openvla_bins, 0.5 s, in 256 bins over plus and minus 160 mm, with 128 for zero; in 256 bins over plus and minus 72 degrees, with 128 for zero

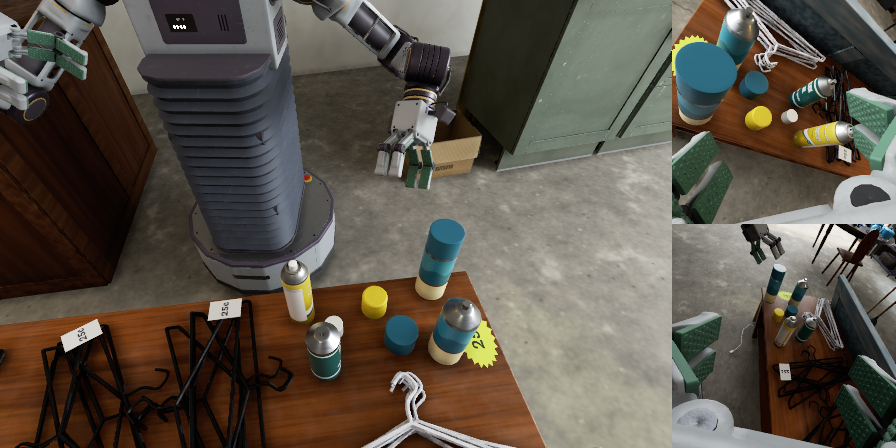R -440 -227 550, 83 50 25, -18 66 -73, 112. L 131 -81 677, -19 98 3, -61 -10 -79, 112. Camera 730, -2 -68 -73

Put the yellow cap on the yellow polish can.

128 128 128 128 128 128 255 109 155 99 130 196 122 255
